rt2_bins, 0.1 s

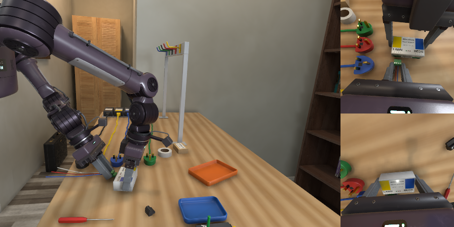R 533 -250 22, -18 5 -98, -28 -96 0, 89. L 470 -205 17, 58 -16 -80, -28 -96 -1, 19. Camera 487 -835 364, 26 94 -23, 96 -26 5

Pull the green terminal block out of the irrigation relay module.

0 128 128 128 128 128 128 71 127 128 128 128 128 128 255
